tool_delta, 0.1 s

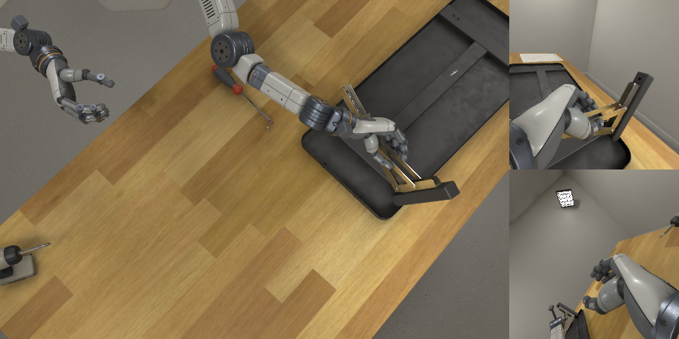R -335 897 476, 98 0 -18, -18 0 -98, 40, tips 15 19 124, 21 74 125, 4 75 126, -12 75 122, -28 77 109. L 284 1087 399, 46 64 -61, -86 15 -49, 19, tips 18 -33 123, 19 -70 126, 4 -65 126, -12 -60 121, -28 -63 109. Camera 1205, -3 94 33, 100 3 0

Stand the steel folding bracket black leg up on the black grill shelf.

R500499500500500500501t500500500i500500500m499500500r500500500l500501500 L504486502502501500483t501464482i501526490m500515493r500503499
